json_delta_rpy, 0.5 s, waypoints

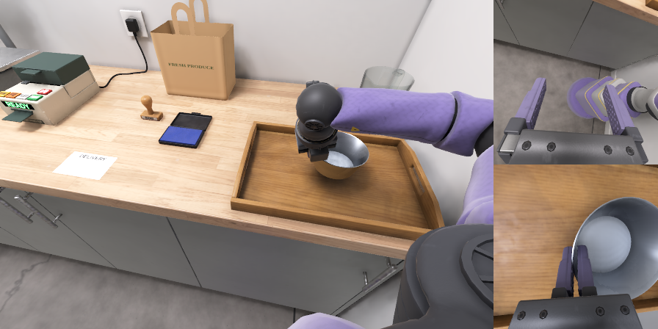R 316 -366 74, 20 -42 -88, -56 -79 25, 5. L 246 303 188, 47 -56 -68, -65 -75 16, 68. Camera 103 -45 408, 57 -39 -72, -56 -83 0

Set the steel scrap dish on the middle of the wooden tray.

{"right": {"position": {"x": -1.6, "y": -0.4, "z": -29.8}, "rotation": {"roll": -0.1, "pitch": 0.1, "yaw": -0.4}, "grip": 0.42}, "left": {"position": {"x": 0.3, "y": 0.1, "z": -0.1}}}
